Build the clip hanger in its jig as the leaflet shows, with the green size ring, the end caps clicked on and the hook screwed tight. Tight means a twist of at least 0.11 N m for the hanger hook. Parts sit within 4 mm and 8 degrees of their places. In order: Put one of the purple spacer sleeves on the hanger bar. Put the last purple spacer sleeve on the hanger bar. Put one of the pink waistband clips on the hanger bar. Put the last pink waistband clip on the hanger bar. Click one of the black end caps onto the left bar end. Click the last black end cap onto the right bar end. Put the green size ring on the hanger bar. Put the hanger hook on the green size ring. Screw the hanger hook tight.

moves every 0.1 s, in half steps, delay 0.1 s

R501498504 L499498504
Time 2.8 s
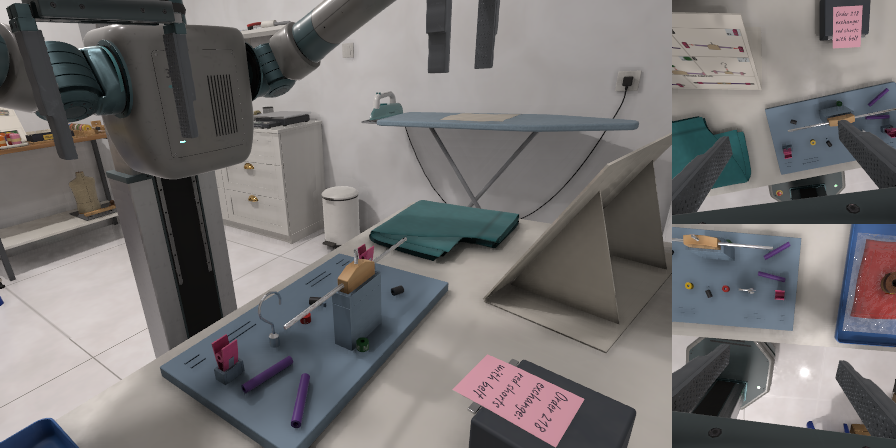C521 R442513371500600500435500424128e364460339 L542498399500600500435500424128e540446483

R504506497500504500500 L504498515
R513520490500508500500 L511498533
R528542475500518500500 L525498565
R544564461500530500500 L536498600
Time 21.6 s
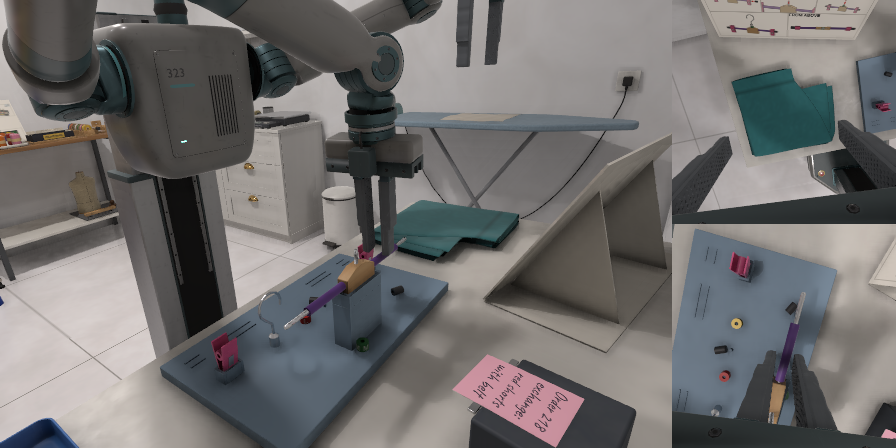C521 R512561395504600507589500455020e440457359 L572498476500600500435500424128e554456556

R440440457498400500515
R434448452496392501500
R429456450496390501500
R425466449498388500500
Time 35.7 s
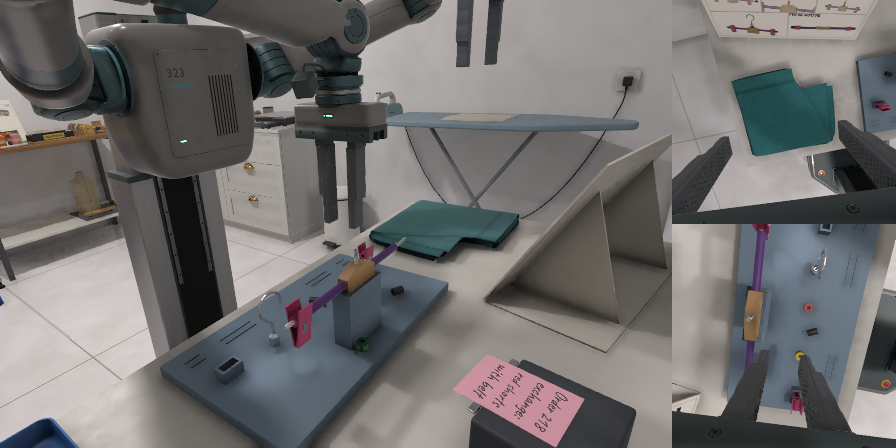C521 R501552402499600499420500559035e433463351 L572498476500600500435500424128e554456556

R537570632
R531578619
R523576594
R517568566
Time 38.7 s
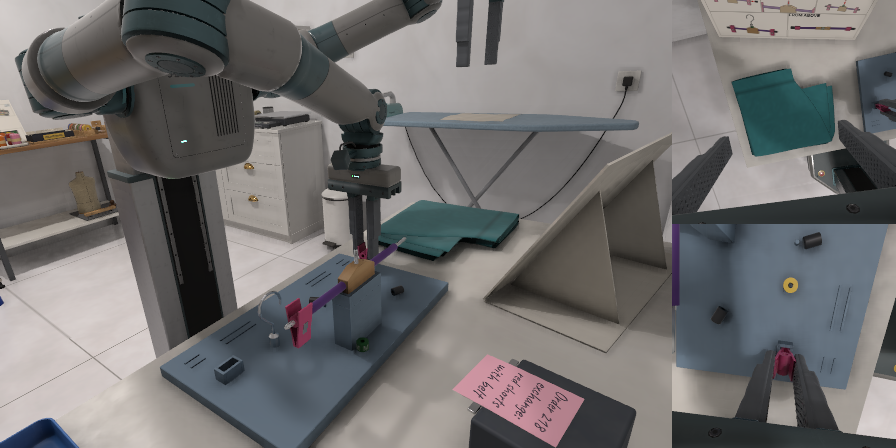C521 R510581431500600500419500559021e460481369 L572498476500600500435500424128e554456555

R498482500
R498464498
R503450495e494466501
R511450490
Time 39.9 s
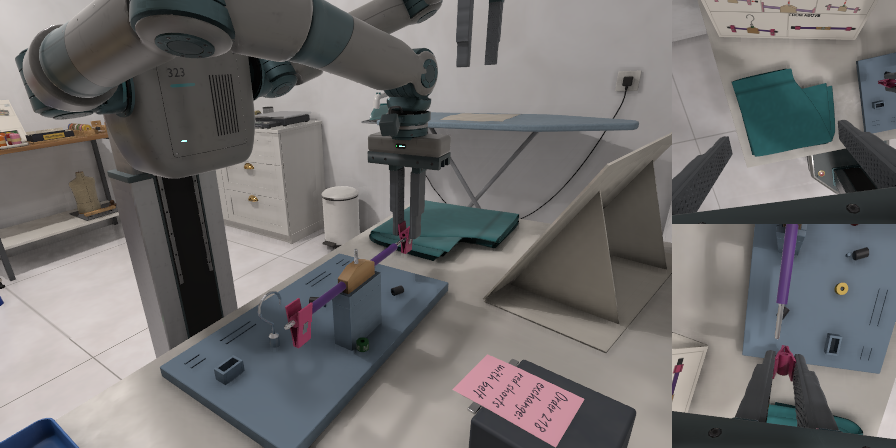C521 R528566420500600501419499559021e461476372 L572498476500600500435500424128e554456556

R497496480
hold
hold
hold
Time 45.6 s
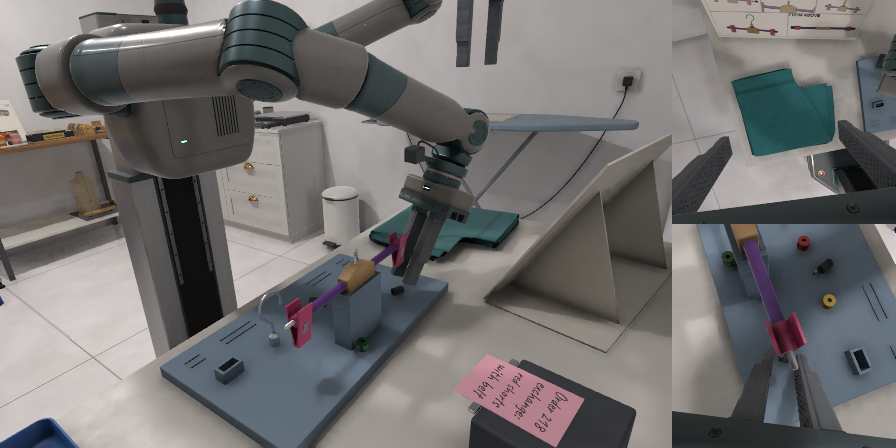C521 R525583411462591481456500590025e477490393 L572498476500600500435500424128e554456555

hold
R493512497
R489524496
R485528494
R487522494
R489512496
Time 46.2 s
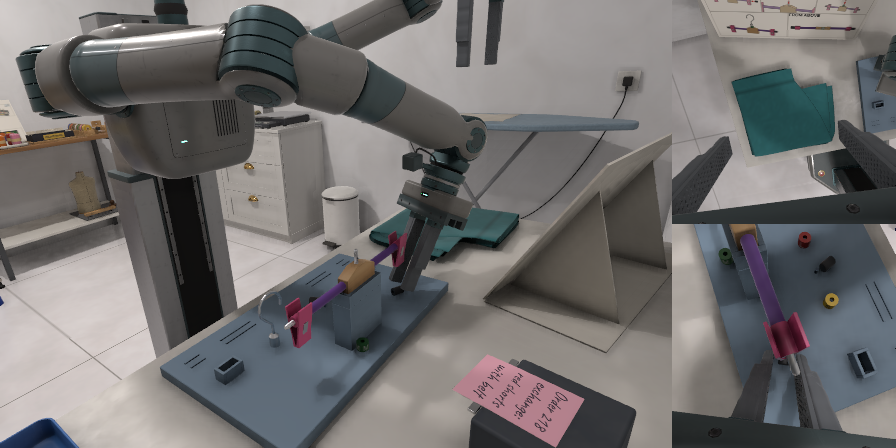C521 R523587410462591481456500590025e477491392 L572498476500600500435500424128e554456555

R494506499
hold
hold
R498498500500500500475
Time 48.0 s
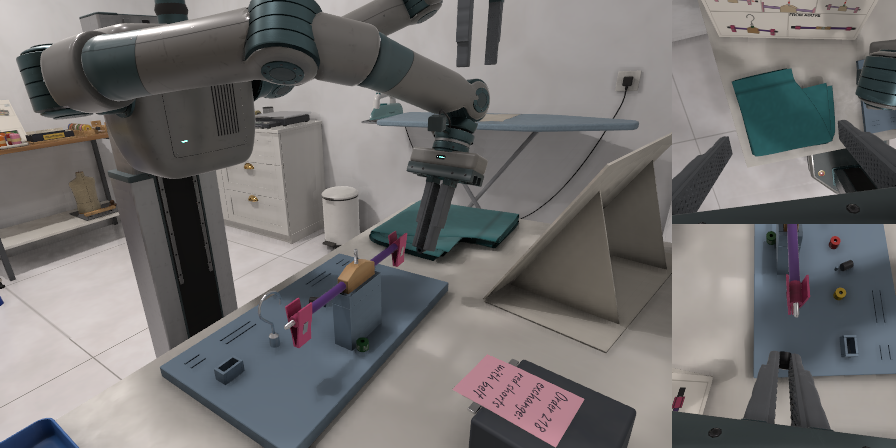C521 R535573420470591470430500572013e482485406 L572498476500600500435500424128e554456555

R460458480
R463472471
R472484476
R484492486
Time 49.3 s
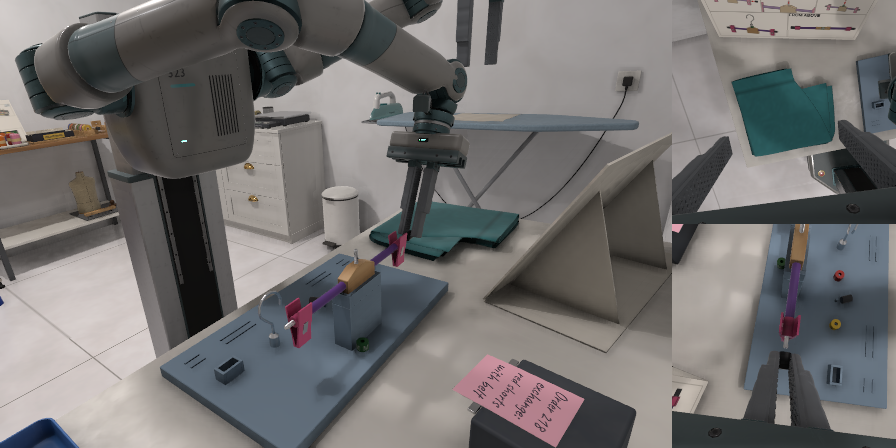C521 R528565416475591466419500559012e477474397 L572498476500600500435500424128e554456555

R490498489
R490498489
R490498489
R490498489
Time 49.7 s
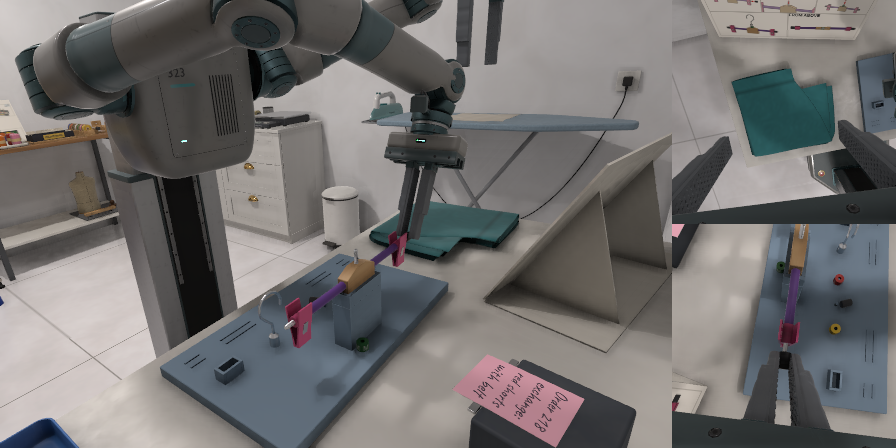C521 R527565414475591466419500559012e476473395 L572498476500600500435500424128e554456555

R491498491
R493498493
hold
hold
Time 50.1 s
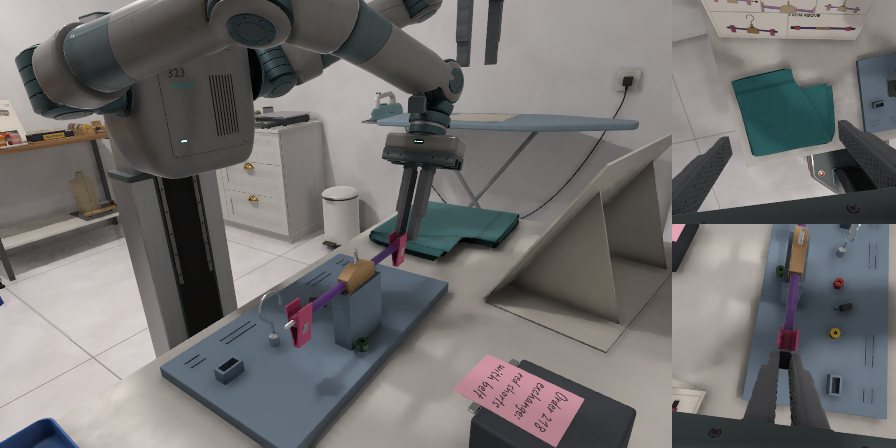C521 R526565413475591466419500559012e475473394 L572498476500600500435500424128e554456555

R496498499
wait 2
R493498493
R490498489
R488498486
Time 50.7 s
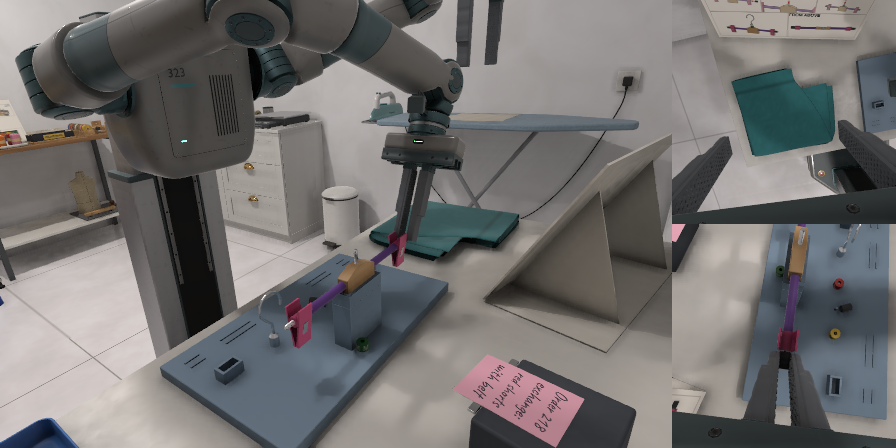C521 R526565413475591466419500559012e475472393 L572498476500600500435500424128e554456555

R487498484
R487498484
R485500484
hold
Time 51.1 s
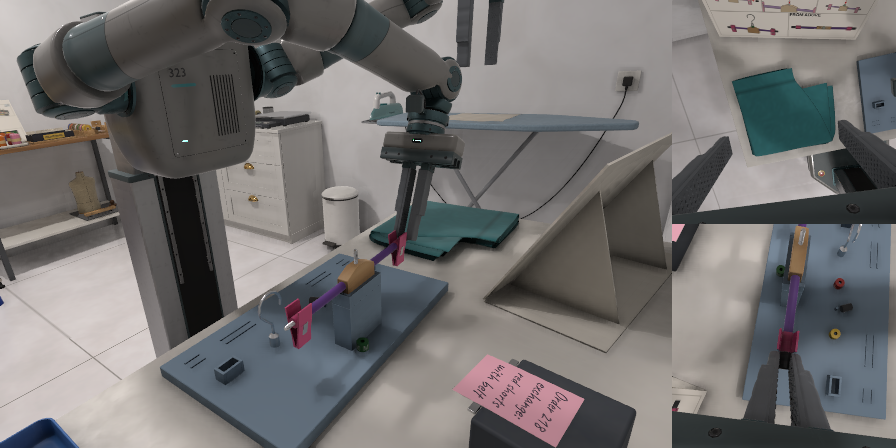C521 R525565412476591467419500559012e474472392 L572498477500600500435500424128e554455555

hold
R490502489
R495502495
R498502500
R500500502
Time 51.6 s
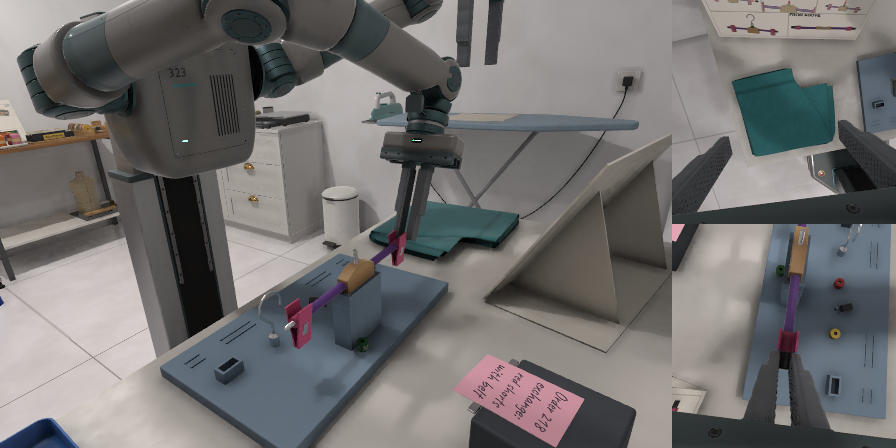C521 R525565412476591467419500559012e474472392 L572498476500600500435500424128e554455555

R500500502
R498498502
hold
hold
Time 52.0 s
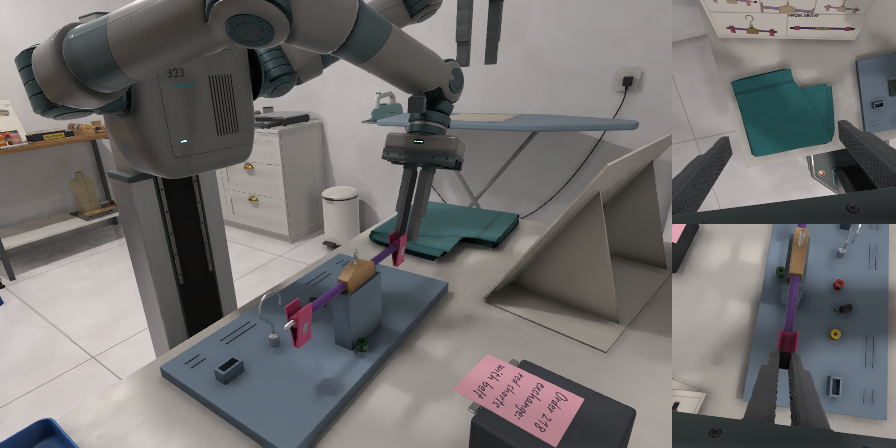C521 R526565412475591466419500559012e475473393 L572498476500600500435500424128e554455555

hold
hold
R498498502502500498510
hold
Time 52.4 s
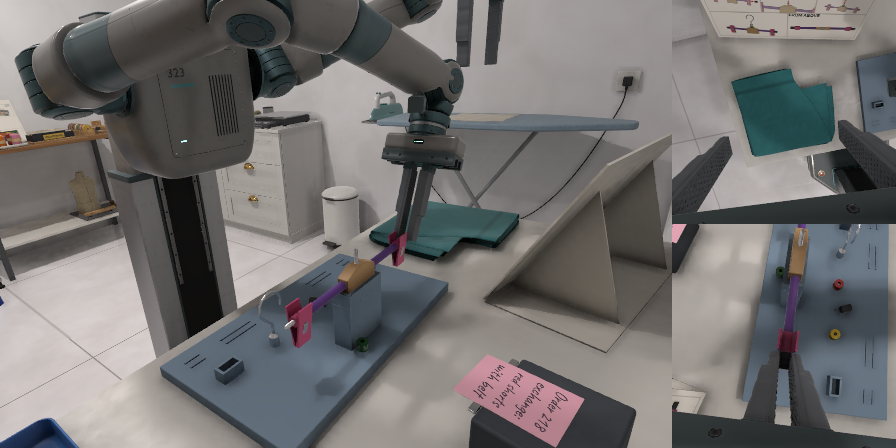C521 R526565413475590465419500559012e475473394 L572498476500600500435500424128e554456555

hold
hold
R496496499
R494486503502494500500
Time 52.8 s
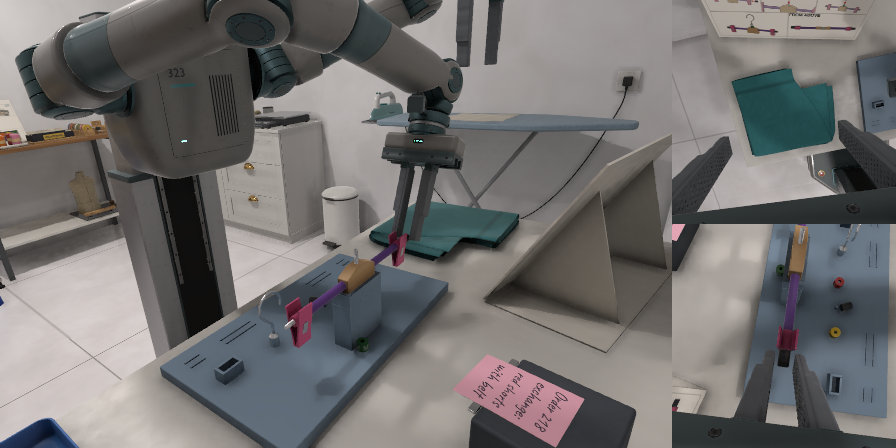C521 R526565413476591466419500559022e475473393 L572498476500600500435500424128e554456556

R489472510504484499500
R477456518506466497500
R461444524509448494500
R443438525515426494500
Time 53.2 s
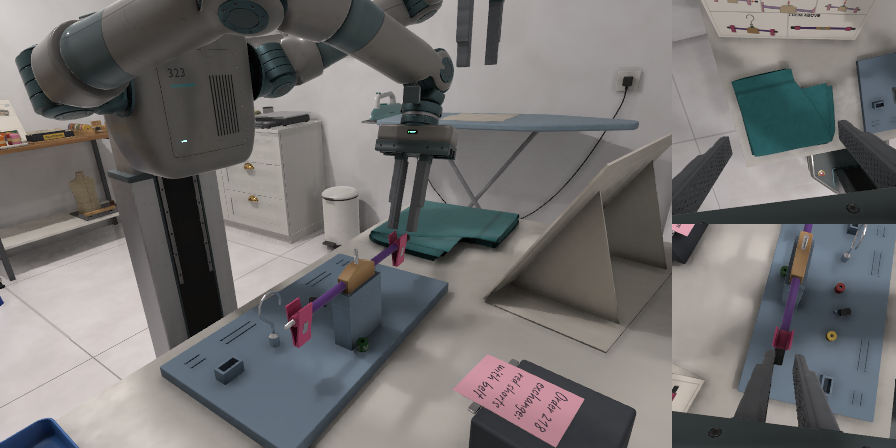C521 R524560415481592465412500548022e473469392 L572498476500600500435500424128e554456555

R428442522519412495510
R416460507522402499500e416458402
R408480492523400502500e407482389
R403506473523398506500e397510377
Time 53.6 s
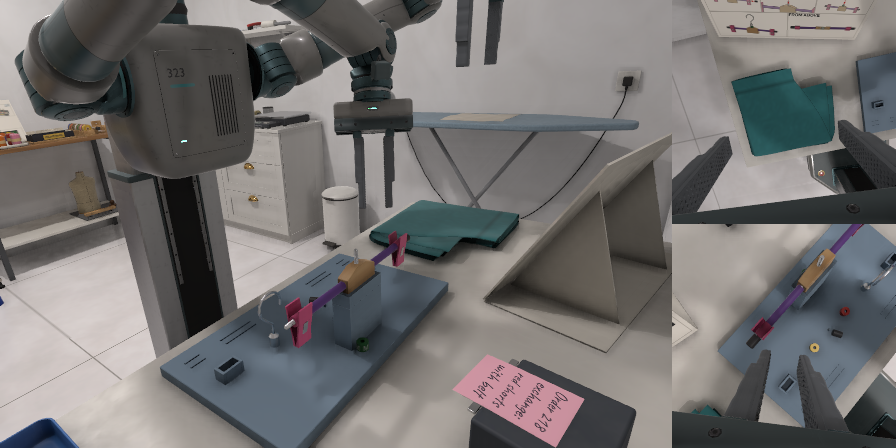C521 R512552418501596471400501498032e462458379 L572498476500600500435500424128e554456555

R398528459524398508500e388536372
R403550451522396513500
R411564451518398513500
R430582456515402516500
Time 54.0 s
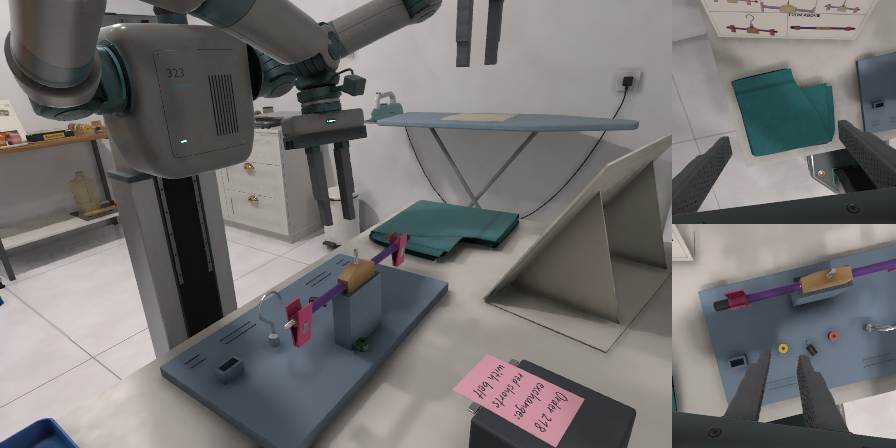C521 R496557411509599487419500441032e443462358 L572498476500600500435500424128e554456555

R449594461513408516500
R469594469509420517500e474574466
R480586475506434513500e491560483
R487572482504450510500
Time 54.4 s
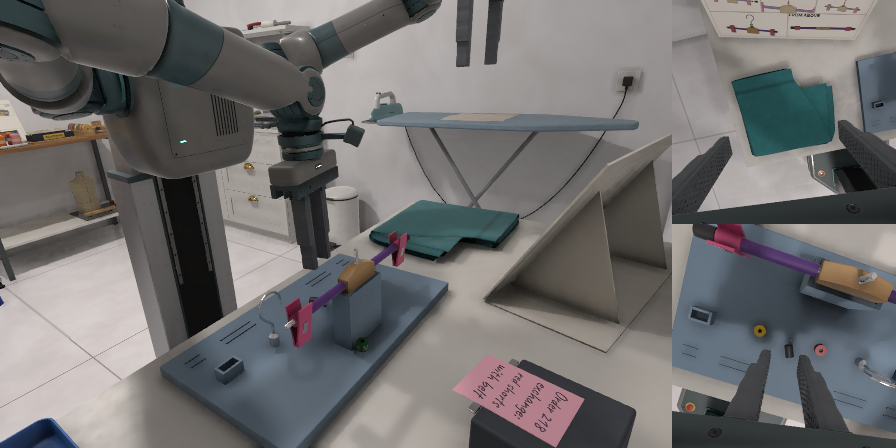C521 R488573405504600498460500408032e432476347 L572498476500600500435500424128e554456556

R490556487503466506500
R493542493501482504500
R495528495500492502500
R496516499
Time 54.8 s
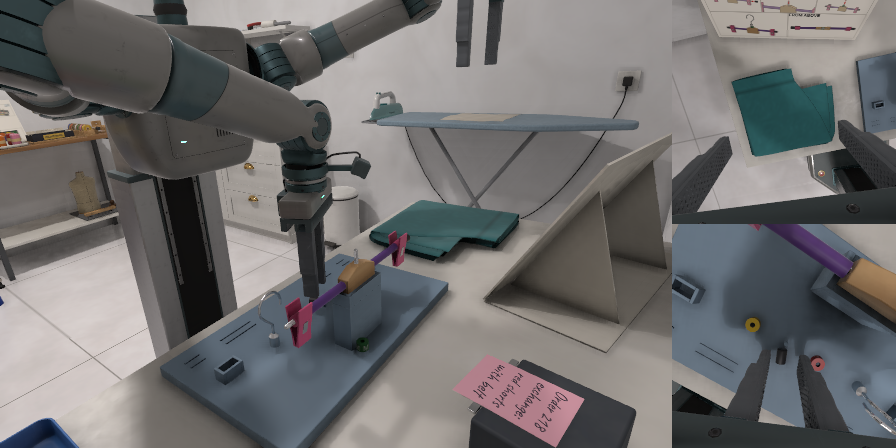C521 R487582403500600501478501402032e432483346 L572498476500600500435500424128e554456556

R498506498
hold
hold
hold
R500514500
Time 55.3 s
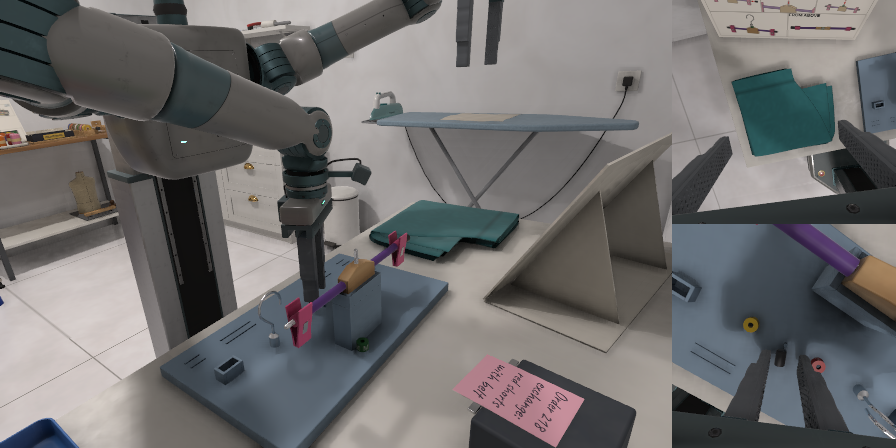C521 R487584403500600501479500402032e432484346 L572498476500600500435500424128e554456556

R500526500
R500532500500502498500
R500528500
hold
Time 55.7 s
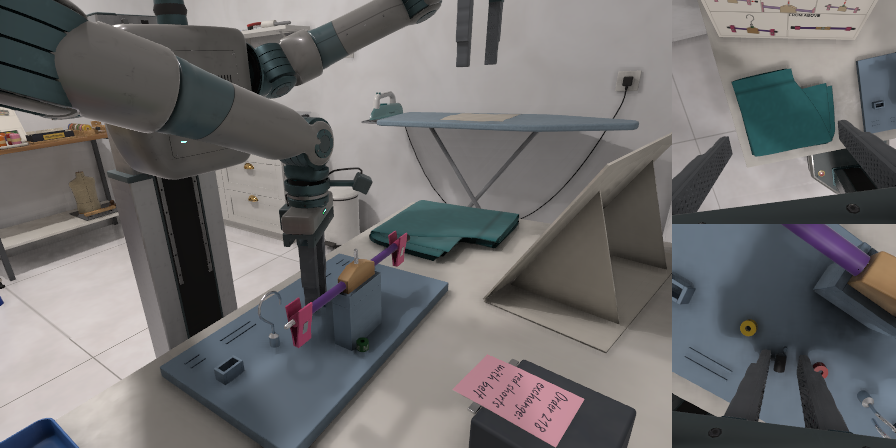C521 R487588403500600500478500402032e433487346 L572498476500600500435500424128e554456556

R498506500
hold
hold
R498500500500500500467
hold
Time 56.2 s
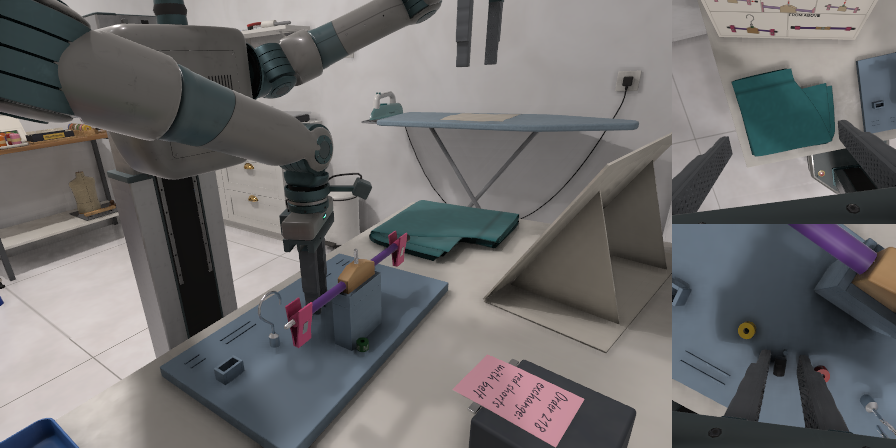C521 R487590403500600500478500402032e433488346 L572498476500600500435500424128e554456556

hold
hold
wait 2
R493482495500506500500
R488464490500516500500
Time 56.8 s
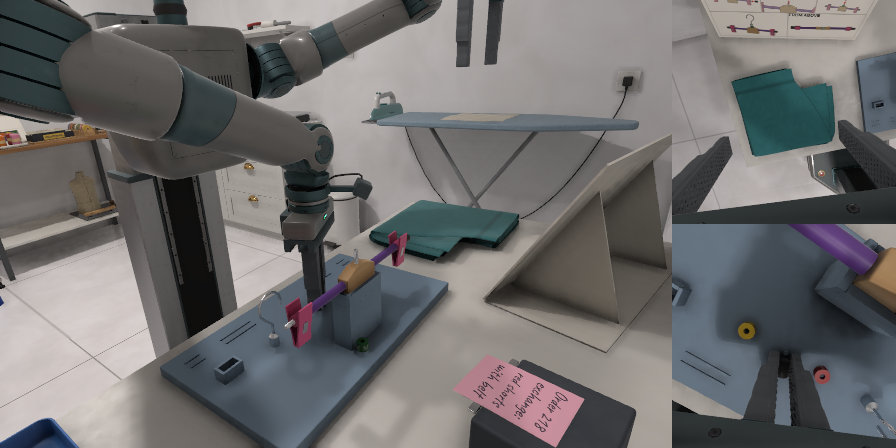C521 R487590403500600500478500402013e433489346 L572498476500600500435500424128e554456556

R476436477500534500500
R464416465500554500500e441444475
R447398448500576500500e418434470
R437388433500592500500e396428468
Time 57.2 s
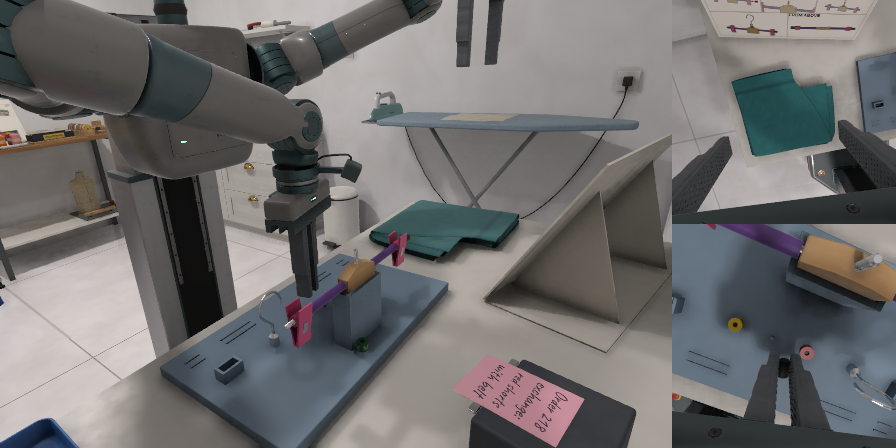C521 R483579398501600500457500410013e427483343 L572498476500600500435500424128e554456556

R431394412500602502500e377436467
R433410395500608502500e367450468
R440432380500612502500e372470474
R453454372500614502500e387486479
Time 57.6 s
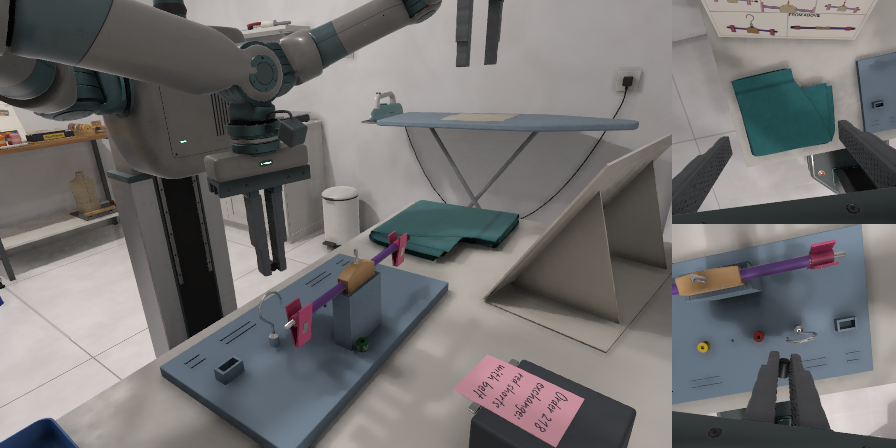C521 R472562383501600500413501451013e407471338 L572498476500600500435500424128e554456556

R479480370500612502500e421500486
R504504374498610500500e460510492
R528526386498600500500e497516496
R541536402498588500500e524522498
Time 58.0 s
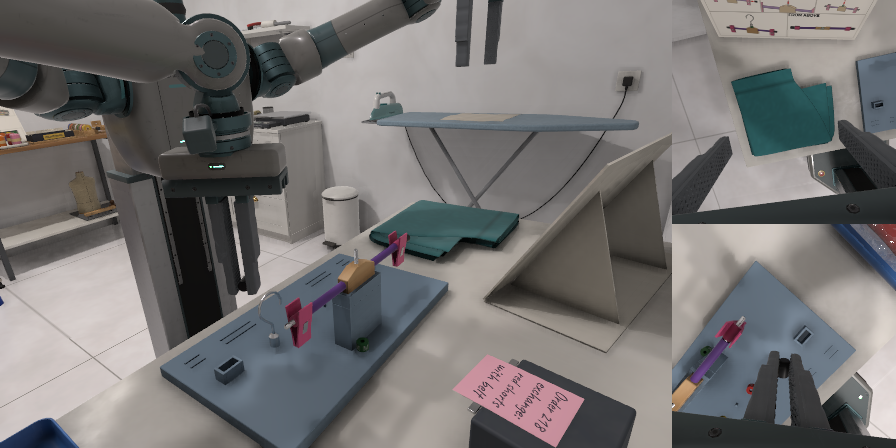C521 R469559361500600501401500515013e391470335 L572498476500600500435500424128e554456556

R545536426498570500500
R542530449498554498500
R534520472496536499500
R525512490498522498500
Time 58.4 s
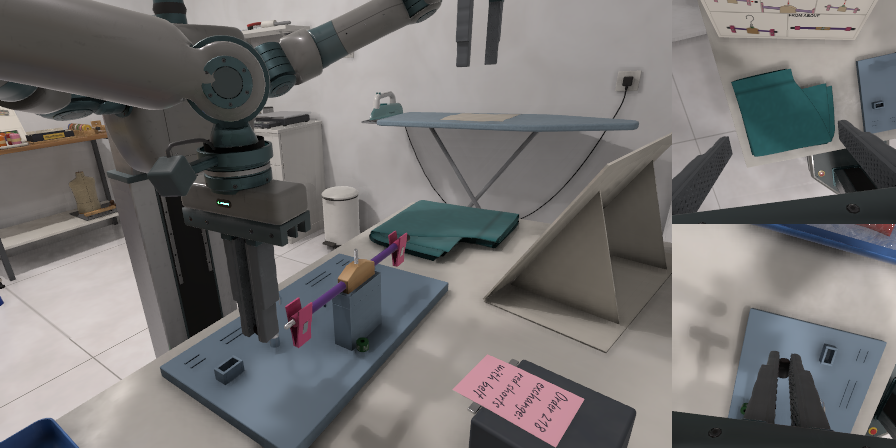C521 R476565349499600501416499554013e395474335 L572498476500600500435500424128e554456556

R514504500
hold
hold
hold
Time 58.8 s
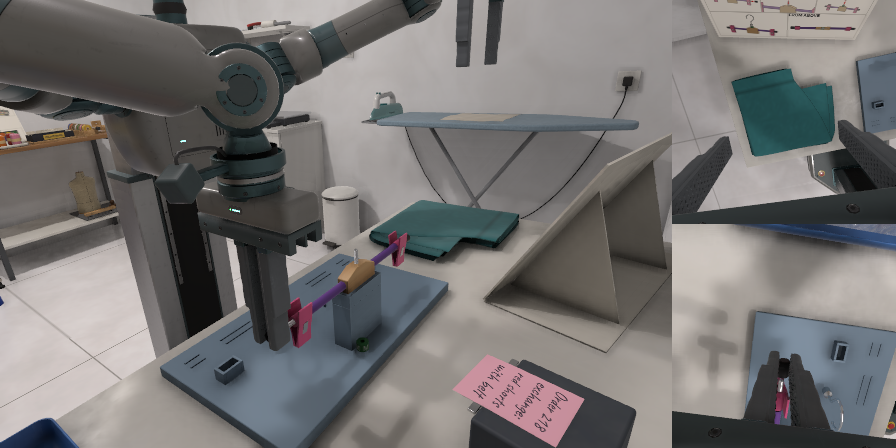C521 R479566348500600500419500559013e398474335 L572498476500600500435500424128e554456556

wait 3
R498500502
hold
hold
R498498502
hold
hold
R498498498506502497500
R497500496509502493500
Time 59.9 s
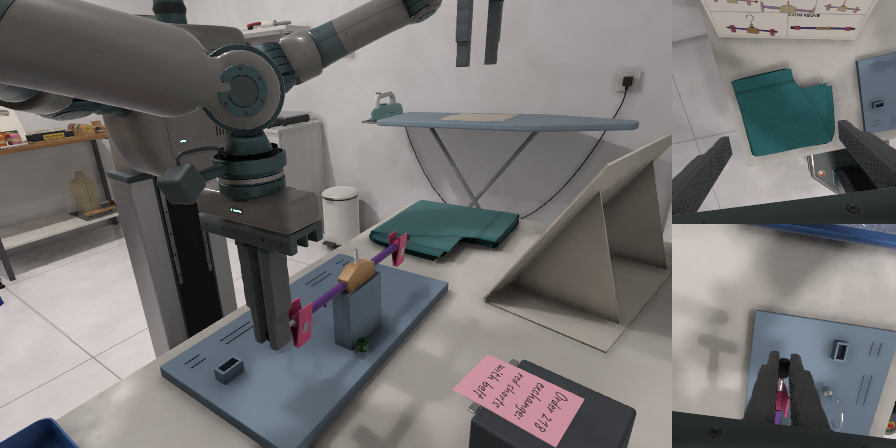C521 R479566348500600500419500559013e398474335 L572498476500600500435500424128e554456556

R498502498511504492500
R498502502509502493500
R498500502505502495500
hold
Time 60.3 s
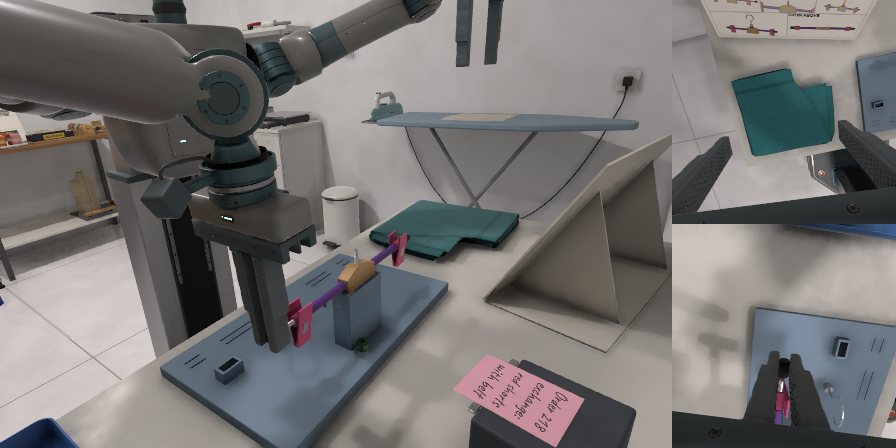C521 R479567348504600506420500560013e395476334 L572498476500600500435500424128e554456556

hold
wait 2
R500498502
R501498506
R503498508
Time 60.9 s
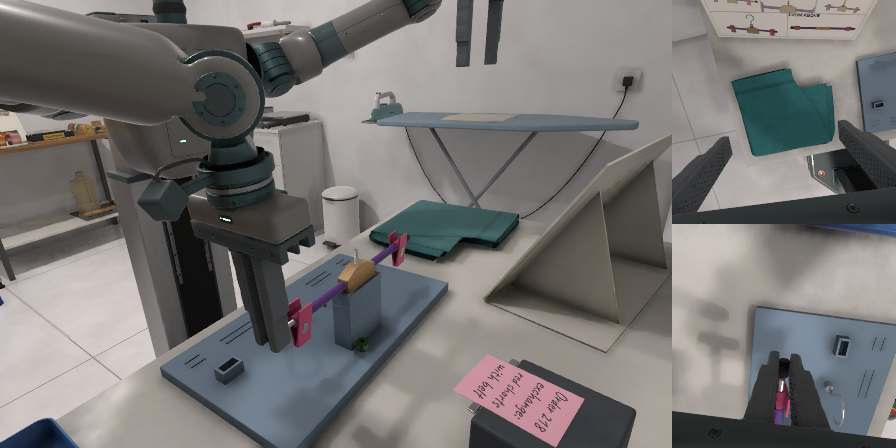C521 R479567348505600506421500561013e394477334 L572498476500600500435500424128e554456556

R504498510
R506498509
R506498511
R506498511
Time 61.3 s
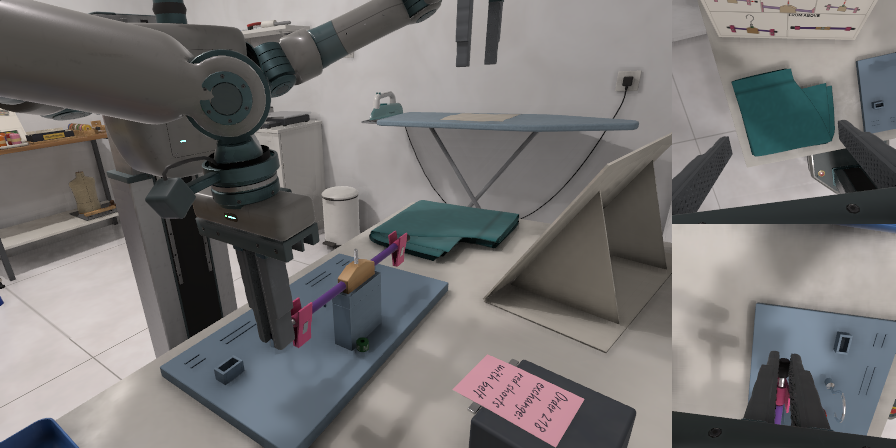C521 R480567350505600506421500561013e395477334 L572498476500600500435500424128e554456556

R506498511
R506498511
R504498512
R504498510
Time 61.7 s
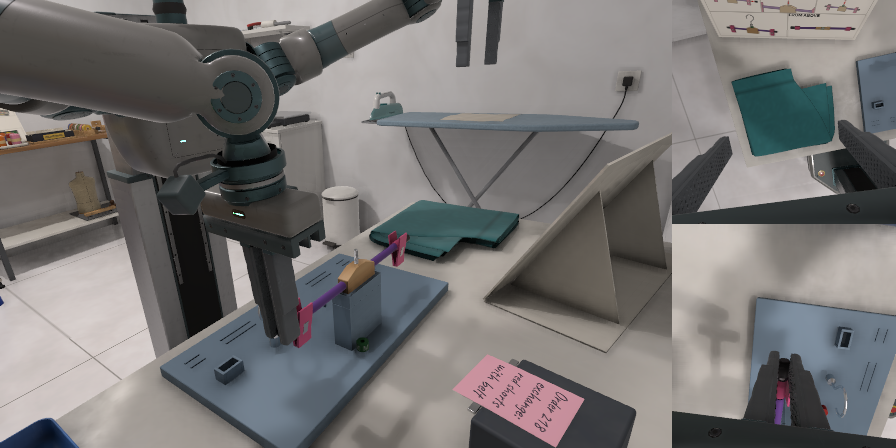C521 R481567352505600506420500561013e396477335 L572498476500600500435500424128e554456556

hold
hold
R503498508
R506498511
R508498515
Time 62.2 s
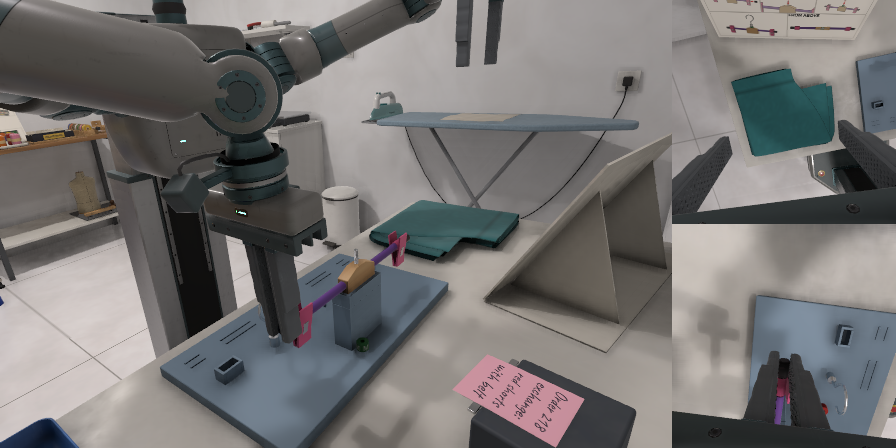C521 R482567352505600506421500561013e397477335 L572498476500600500435500424128e554456556

R509498517
R511498517
R511498517
hold
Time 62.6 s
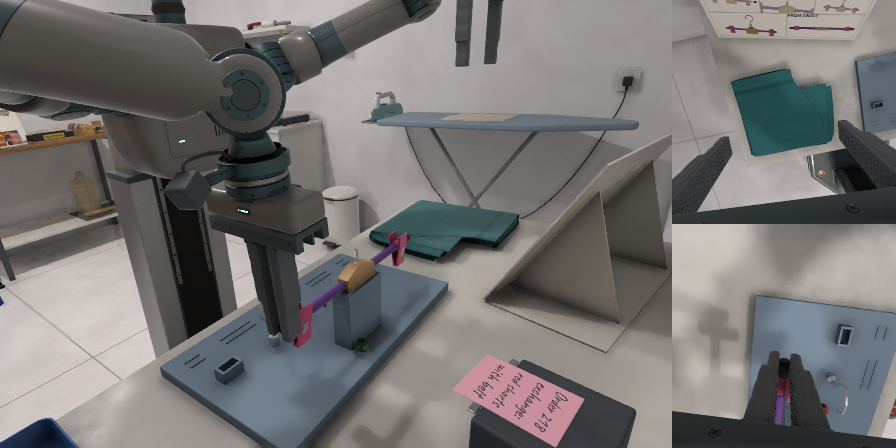C521 R482566352504600505421500561013e398476335 L572498475500600500435500424128e554456555

hold
R506498511
R501498506
R498498500
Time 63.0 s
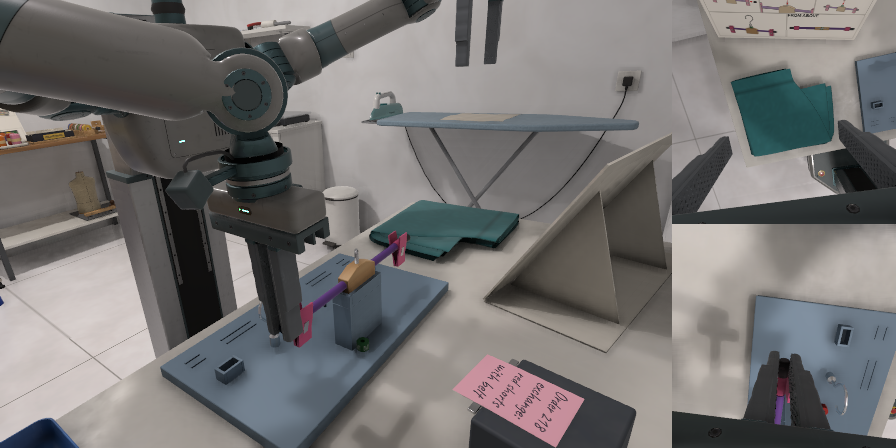C521 R482566353504600505421500561013e399476335 L572498476500600500435500424128e554456555

R495498497
hold
hold
hold
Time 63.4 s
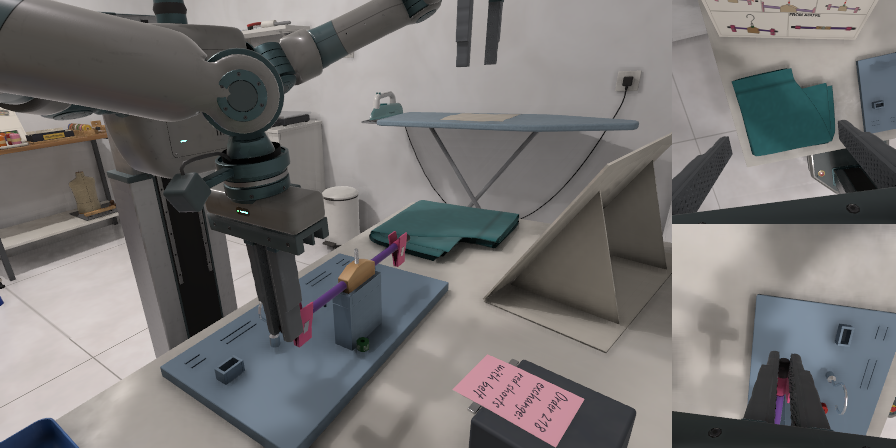C521 R482566352505600506420500560013e397477335 L572498476500600500435500424128e554456556

hold
hold
hold
R498500498500500500510
hold
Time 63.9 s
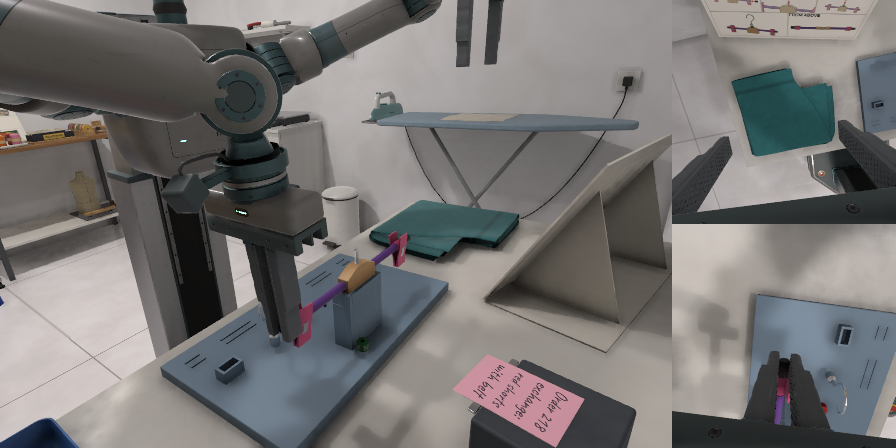C521 R482566352505600506420500560013e397477335 L572498476500600500435500424128e554456556

hold
hold
R498494500
R496478501500506500500e503484504
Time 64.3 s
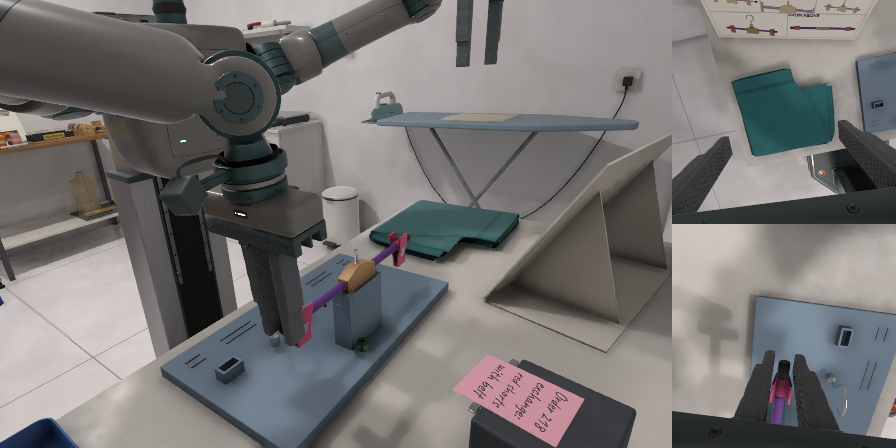C521 R482567352505600507420500560023e397477335 L572498476500600500435500424128e554456556

R496460499498512500500
R495438497496526503500
R502424498495540505500
R525424506493562509500
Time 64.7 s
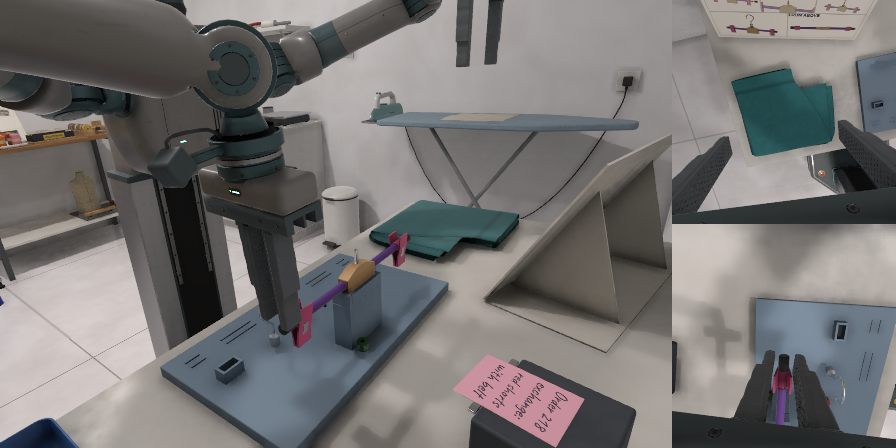C521 R481560351505600505427500568023e396473335 L572498476500600500435500424128e554456556

R556436519494578511507
R588460531492588513500e627456547
R607482536494590513500e649470557
R607510536494582513500
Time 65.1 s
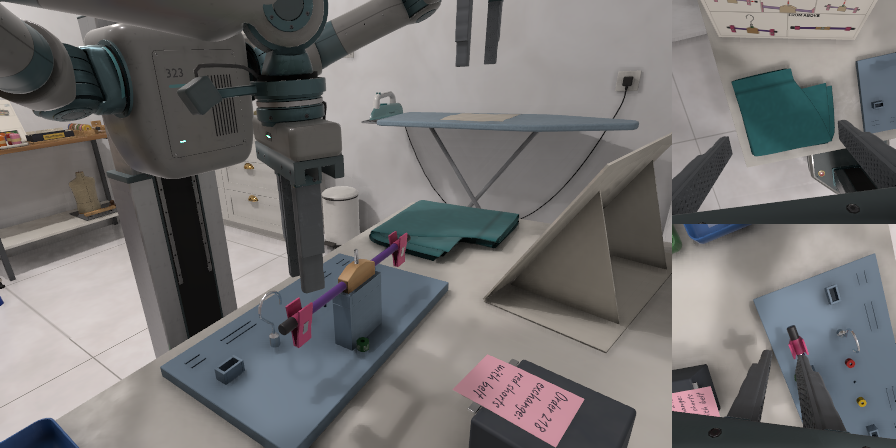C521 R492550354499600500464499593030e407465340 L572498476500600500435500424128e554456556

R593536536496574513500
R565572542498576512500
R541602552500584512500
R513618557502584512500
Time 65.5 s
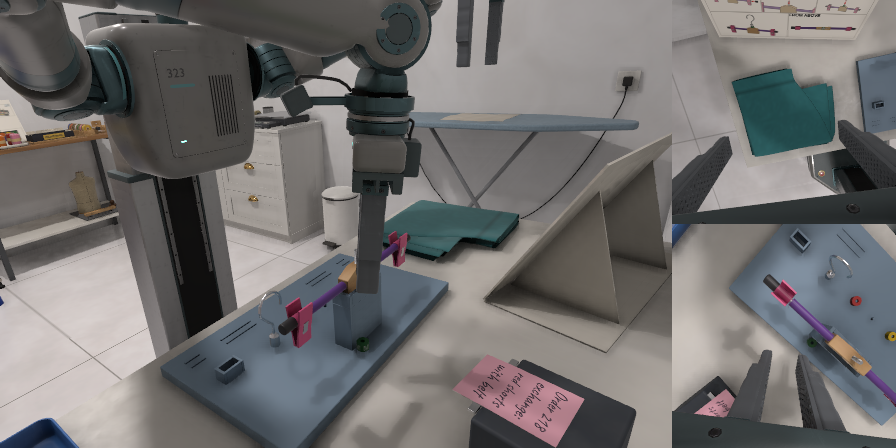C521 R507558361490599501510500599030e430466349 L572498476500600500435500424128e554456556

R497616555504576510500
R489600546503560508500e532552509
R490582538503546506500
R492558526502530502500
